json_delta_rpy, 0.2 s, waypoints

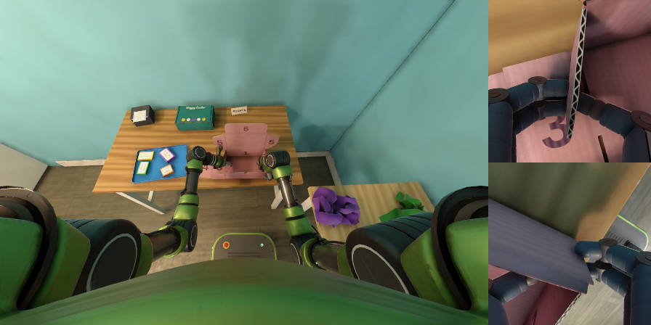R 473 -117 32, -10 -6 -99, -82 -57 11, 14, tips 0 -20 128, 12 13 131, -12 10 130. L 569 119 8, 45 -16 -88, -34 -94 0, 0, tips 0 7 128, 12 -8 130, -12 -8 129. Base. Head 0 61. Camera 95 0 848, 49 0 -87, 0 -100 0

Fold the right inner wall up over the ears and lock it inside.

{"right": {"position": {"x": 1.6, "y": -0.1, "z": -2.9}, "rotation": {"roll": -0.2, "pitch": 0.1, "yaw": -0.6}, "grip": 0.00, "thumb": {"thumb_x": 0.0, "thumb_y": 10.9, "thumb_z": -4.8}, "index": {"index_x": 0.0, "index_y": -16.5, "index_z": -9.3}, "middle": {"middle_x": 0.0, "middle_y": -11.4, "middle_z": -6.0}}, "left": {"position": {"x": -1.9, "y": -0.8, "z": -6.9}, "rotation": {"roll": -0.2, "pitch": 0.6, "yaw": -0.1}, "thumb": {"thumb_x": 0.0, "thumb_y": -8.3, "thumb_z": -4.7}, "index": {"index_x": 0.0, "index_y": 6.8, "index_z": -2.6}, "middle": {"middle_x": 0.0, "middle_y": 7.4, "middle_z": -3.0}}, "base": {"forward": 0.1, "left": 0.0, "turn_left": 0.0}, "head": {"pan": -0.1, "tilt": 0.0}}
